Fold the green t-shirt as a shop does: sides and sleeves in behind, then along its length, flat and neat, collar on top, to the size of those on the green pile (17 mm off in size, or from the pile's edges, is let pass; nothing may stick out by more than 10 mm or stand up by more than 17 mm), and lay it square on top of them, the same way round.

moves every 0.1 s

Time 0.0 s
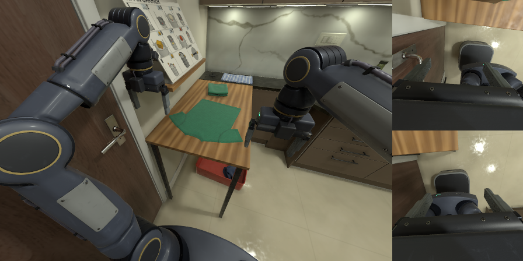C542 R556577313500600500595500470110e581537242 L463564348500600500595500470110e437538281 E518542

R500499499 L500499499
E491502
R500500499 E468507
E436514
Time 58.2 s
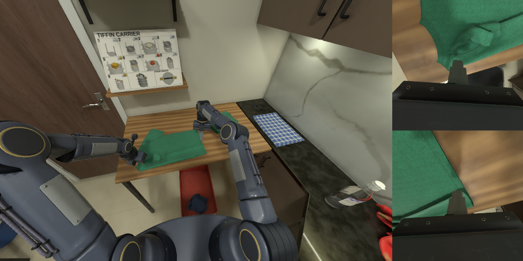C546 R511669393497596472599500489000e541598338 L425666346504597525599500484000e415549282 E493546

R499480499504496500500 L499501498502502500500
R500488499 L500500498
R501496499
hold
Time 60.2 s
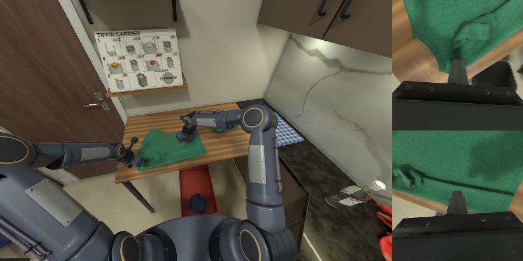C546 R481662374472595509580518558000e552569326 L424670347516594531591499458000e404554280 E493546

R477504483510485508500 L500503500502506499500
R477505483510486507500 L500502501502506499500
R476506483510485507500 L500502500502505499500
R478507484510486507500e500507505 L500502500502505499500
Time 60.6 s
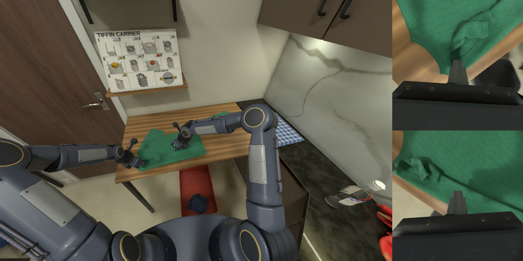C546 R470665367459590515563516576000e552569326 L424671348520593532587498450000e400557279 E493546

R478508484510486507500e499507505 L501502500502506500500
R479508484509487507500 L500502500502506500500
R480509484508487507500 L500502500502505499500
R481509485508488506500 L500502500502505499500
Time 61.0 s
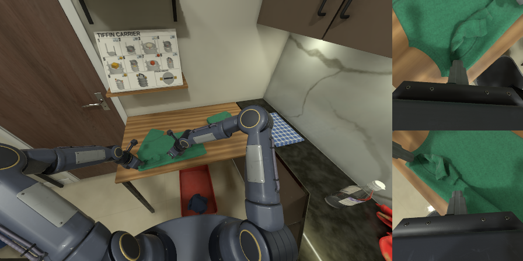C546 R461669360447583518545510589000e551572328 L424673348523592532582499443000e397560279 E493546

R482509486508489506500 L500502499502505500500
R484509486507490505500 L500501499501504500500
R486509487507490505500 L501501500501503499500
R487508489506491504500 L501501500501503499500
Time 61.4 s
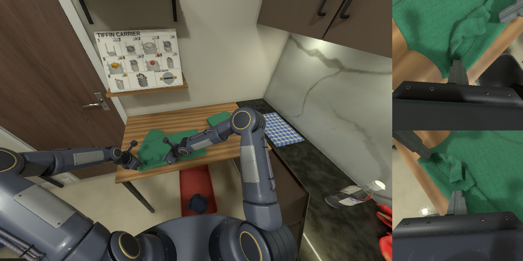C546 R454673355438576517530503595000e545574329 L424674348526591533579500438000e394562278 E493546

R490508491505493503500 L500501499501503500500
R494503495503496503500
R499500497
R501499499
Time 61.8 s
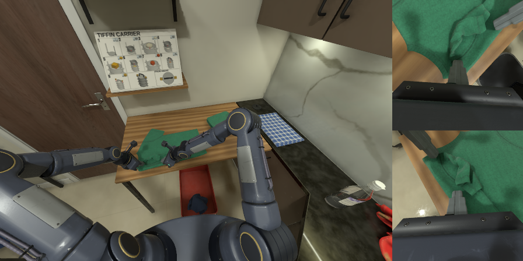C546 R451675353435574517525500597000e542575330 L423674348527591533577500437000e393563277 E493546

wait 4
R501499500
hold
hold
hold
R501500499
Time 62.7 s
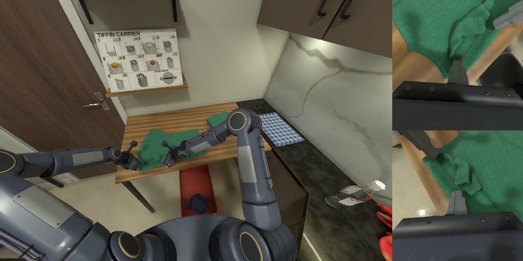C546 R451674354435574517525500597000e543575330 L423674348527591533577500437000e393563278 E493546

R501501499
R501501499
R501501499
R501501499
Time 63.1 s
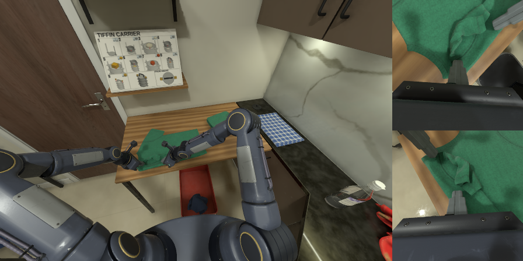C546 R451675354435574517525500597000e542576330 L423674348527591533577500437000e393563278 E493546

R501501499
R501501499
R501501499
R501502499
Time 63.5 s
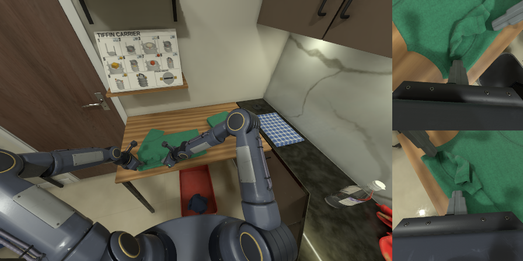C546 R451676354435574517525500597000e542576330 L423674348527591533577500437000e393563278 E493546

hold
R501501499
R501501499
R501501499
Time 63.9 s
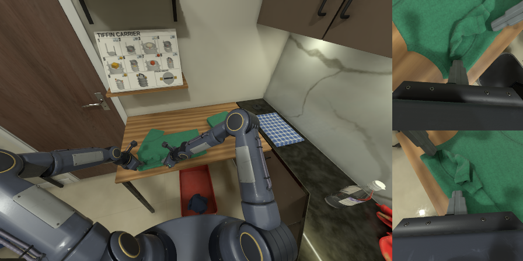C546 R451677354435574517525500597000e541576330 L423674348527591533577500437000e393563278 E493546

hold
hold
hold
R501501499
hold
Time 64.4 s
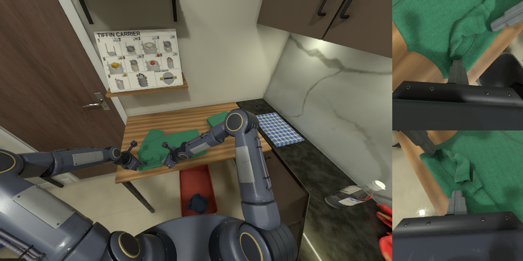C546 R451678354435574517525500597000e541576330 L423674348527591533577500437000e393563278 E493546

R501502499
R501502499
R501502499
R501502499
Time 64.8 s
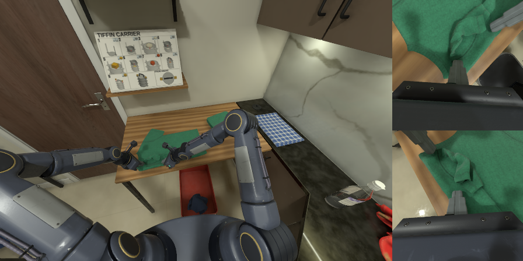C546 R451678354435574517525500597000e541577330 L423674348527591533577500437000e393563278 E493546

L501499500
hold
hold
L501499499
hold
hold
R501501499
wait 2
L505501502
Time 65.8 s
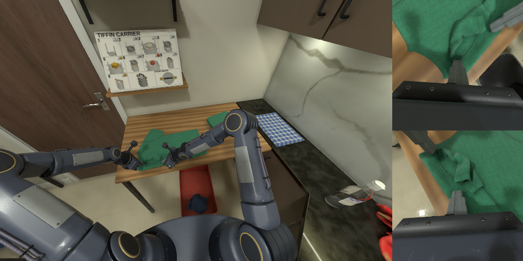C546 R451678354435574517525500597000e541577330 L423674348527591533577500437000e393563278 E493546

L508503504
L510503505500501500500
L510503505
L509504505
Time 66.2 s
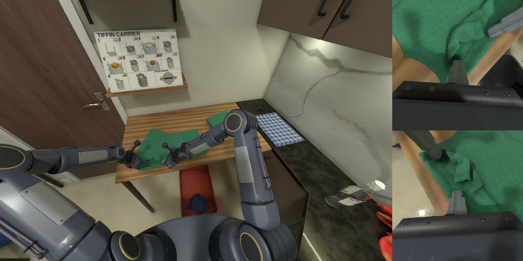C546 R451678354435574517525500597000e541577330 L427676351527591532577500436000e394564282 E493546

L510503505
L510502506
L511500508499500501500
L512500508498500501500
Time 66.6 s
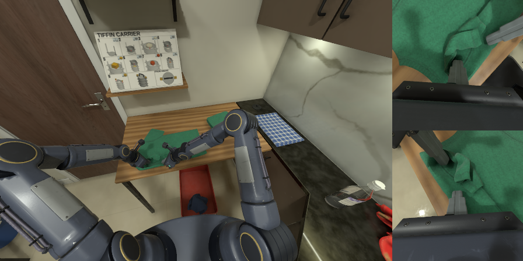C546 R451678354435574517525500597000e541577330 L431677354527591532577500436000e397565286 E493546

L513500508498500502500
L512500508498500502500
R501502499 L511500508498500502500
L507500508495500501500
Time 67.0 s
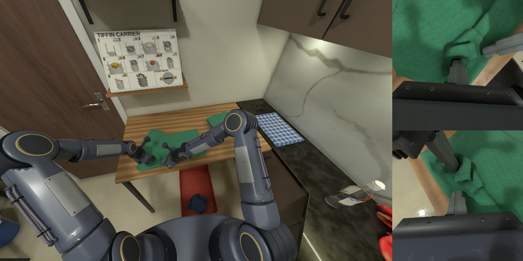C546 R451678354435574517525500597000e540577330 L436677358524593529577500436000e402565292 E493546

R501501499 L504500509491500500500
R501501499500500499500 L503500510489500500500
R501502499 L503500510489501501500
L503499510490501501500
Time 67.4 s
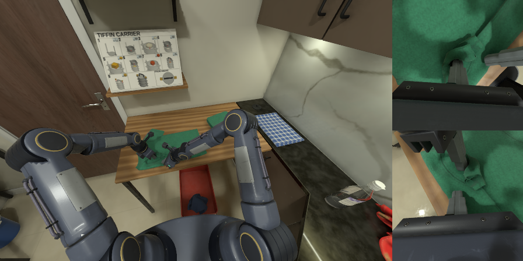C546 R451678354435574517525500597000e540577330 L437678362524596514576490436000e405569298 E493546

L502499510490500500500
L502500510489500500500
L502500510489500501500
L501500510491499502500
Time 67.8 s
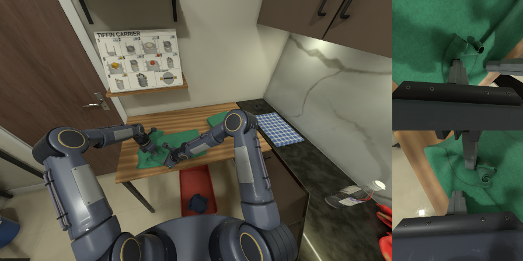C546 R451678354435574517525500597000e540577330 L438678367523597498576481438000e408575305 E493546

L499500510493497503500
L499500510493495503500
R501501499 L499499511493495503500
L499499511493495503500
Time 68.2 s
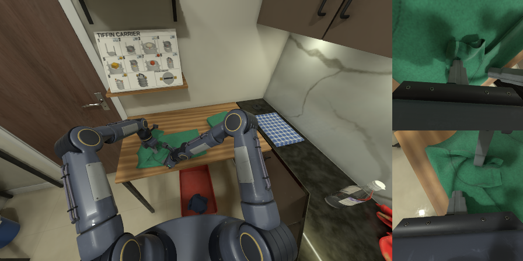C546 R451678354435574517525500597000e540576330 L437678372520597488581477446000e413581312 E493546

L498500511493496503500
L498500510493496503500
R501502499 L499499510494495503500
L499499509497495503500
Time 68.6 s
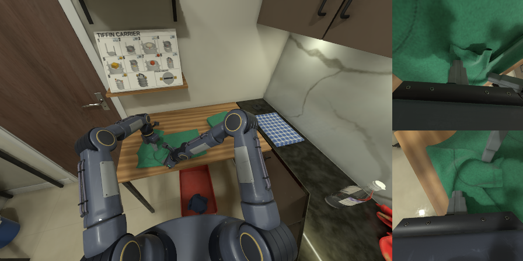C546 R451678354435574517525500597000e540576330 L436678377517596480585475454000e419588317 E493546

L498500509499496503500
L497499509499497503500
L497500509499496503500
L496500509500496503500
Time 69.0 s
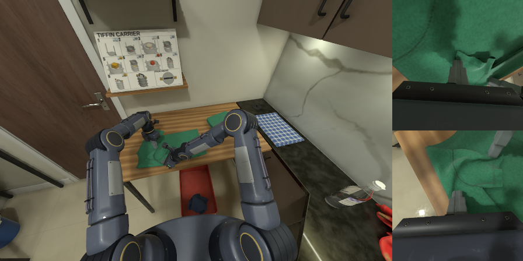C546 R451678354435574517525500597000e540576330 L435678381514597478589478460000e423592320 E493546

L496499509500496503500
L497499509499496503500
L497500509499496503500
L497500509500496503500
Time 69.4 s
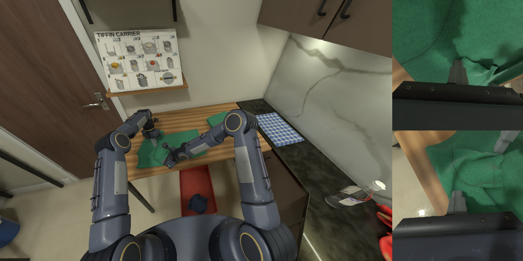C546 R451678354435574517525500597000e540576330 L433678385511597478592482465000e426597323 E493546

L497498509501496503500
L497492507504492504500
L496486505507487505500
L496482504508485505500
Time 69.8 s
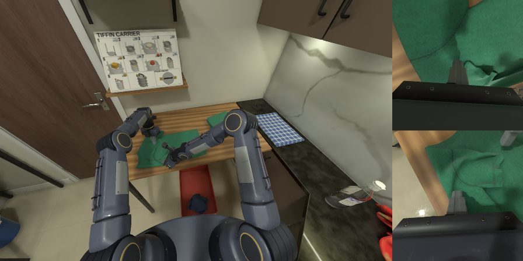C546 R451678353435574517525500597000e540576330 L431675389508599485597489477000e427595322 E493546

L496482504509485505500
L495482504509485506500
L495482503508486506500
L498488502505491503500
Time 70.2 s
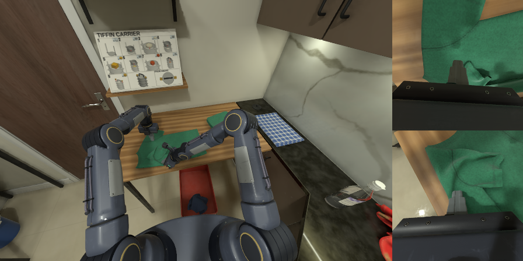C546 R451678354435574517525500597000e540577330 L429668391501600498600499498000e426582318 E493546

hold
hold
hold
L499501485500502501500
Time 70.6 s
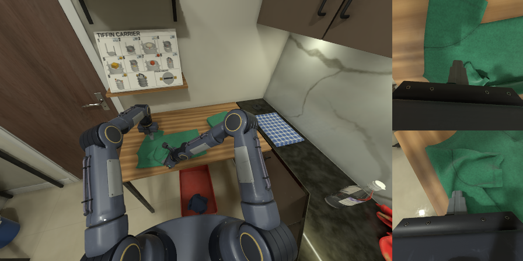C546 R451678354435574517525500597000e540576330 L429667391501600500600499500000e426581317 E493546

L498503471501503501500
L498503465501503500500
L498503466500503500500e487481483
L498503465500503500500
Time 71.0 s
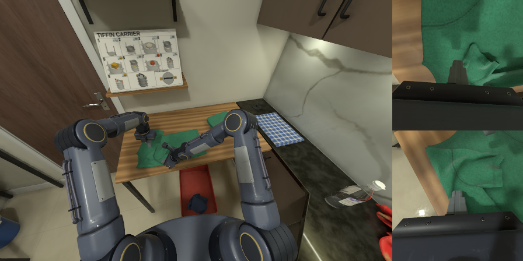C546 R451678354435574517525500597000e540577330 L428669376500600501600500496000e421571310 E493546

L499503466500503500500
L499504466499503500500
L498505468499502500500
L498508477500501500500
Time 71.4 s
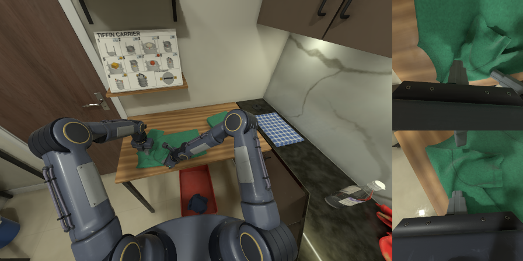C546 R451678354435574517525500597000e540577330 L427671363500600500600500492000e418564302 E493546

L499511486
L499514491
L500514492
L500510494
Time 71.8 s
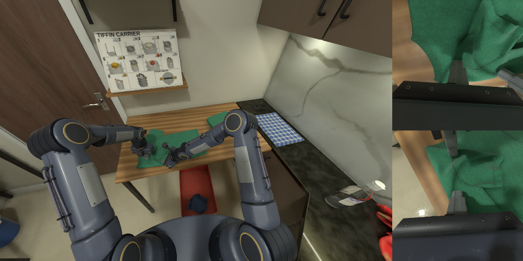C546 R451678354435574517525500597000e540577330 L427677359500600501600500492000e417564302 E493546

L500505497
L500504498
L500504498
L500503495
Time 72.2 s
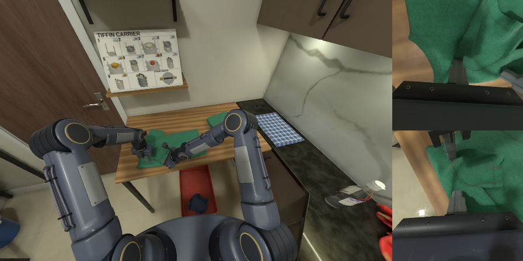C546 R451678354435574517525500597000e540577330 L426679358500600501600500492000e417565303 E493546

L500501493
L499499493
L499499493
L499499493
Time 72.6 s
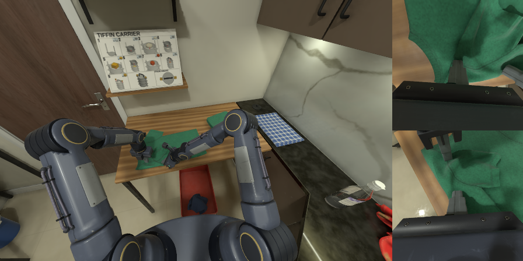C546 R451678354435574517525500597000e540577330 L426679355500600501600500492000e416564302 E493546

L499500493
L499500493
L500499493
L500499493
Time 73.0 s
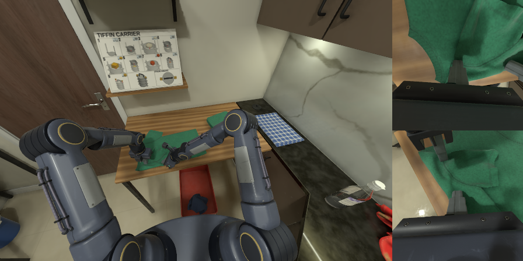C546 R451678354435574517525500597000e540577330 L426679353500600501600500492000e416563300 E493546

L500500492
L500500492
L500499492
L500499493
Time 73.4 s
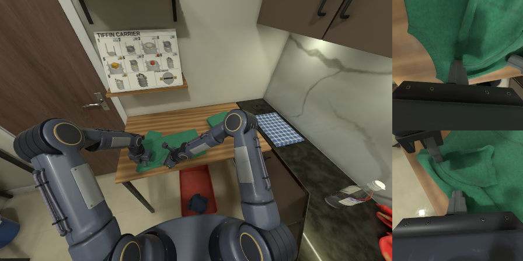C546 R451678354435574517525500597000e540577330 L425679350500600501600500492000e415561299 E493546

L500500493
L500500492
L500499492
L500495495
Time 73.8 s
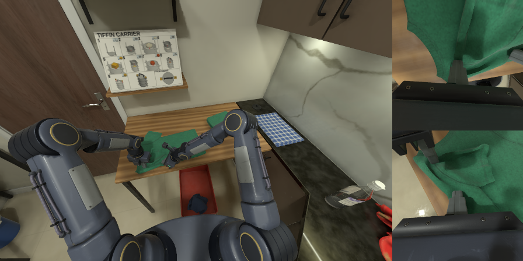C546 R451678354435574517525500597000e540577330 L425679347500600501600500492000e415560297 E493546

L501492498
L501490500
L501489501
L502485504
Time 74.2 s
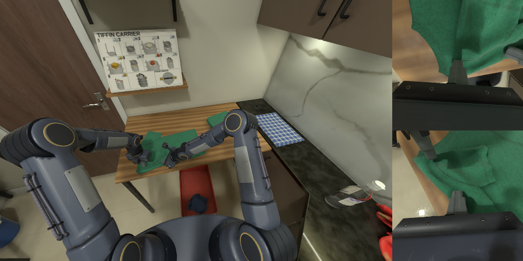C546 R451678354435574517525500597000e540577330 L425675347500600501600500492000e415558295 E493546

L504482508
L505480511
L505481510
L503488506
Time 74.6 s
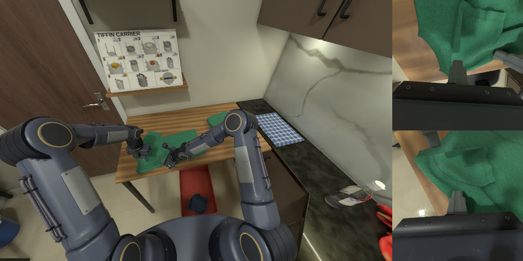C546 R451678354435574517525500597000e540577330 L427667352500600501600500492000e417556294 E493546

hold
hold
hold
R502496498 L500498499500499500500
R504489498 L499496499500497500510
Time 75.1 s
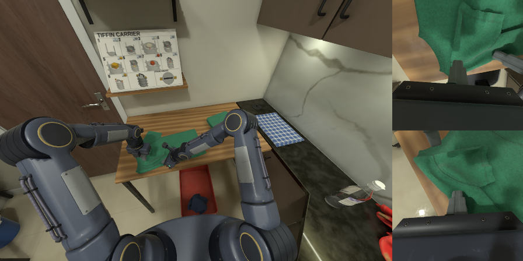C546 R451678354435574517525500597000e541576330 L427667352500600500600500492000e417556293 E493546

R506482498500500499500 L498494499500496501507
R509479500500501499500 L498494499500496501508
R513484502499503498500 L497494500500496500500
R516491504497506497510 L497493500500495500500
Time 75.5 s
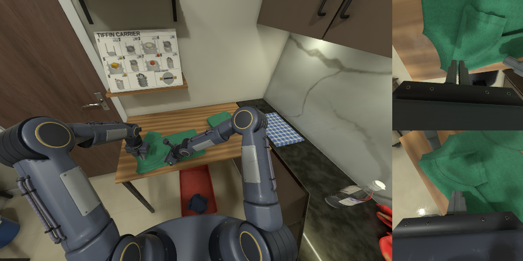C546 R455670354437576517527500596000e547572328 L425664352500600500600500498004e417555292 E493546

R519493506495508495507 L497492499500494500505
R522492507495509494508 L497492499500494500507
R524491508495510494500 L497492500500495500500
R526491509494511494500 L496492500500494500500
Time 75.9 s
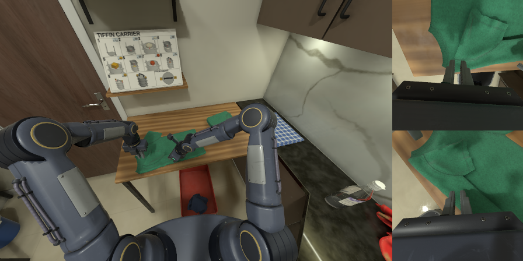C546 R464667357446582520540505592010e551567325 L424661352500600500600500507011e417554291 E493546

R529490510493512493500 L496492499500493500500
R530490510493512492507 L496492499500494500505
R531489510493512492500 L496491500500494500500
R532489510493513492504 L496491500500493500503
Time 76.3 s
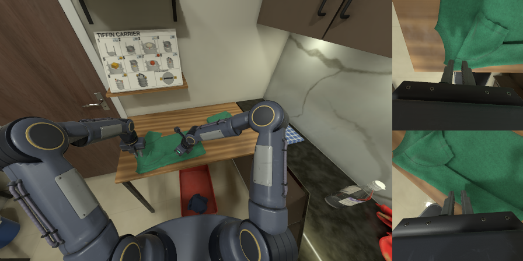C546 R477663362459589519557508582013e557563322 L422658352500600500599500517016e417552289 E493546

R533488511492514491500 L496491499500493500500
R532488511492513491503 L496492499500494500503
R532488510493513492500e507497496 L496492500500494500500
R533488510493514492503 L496491500500494500500
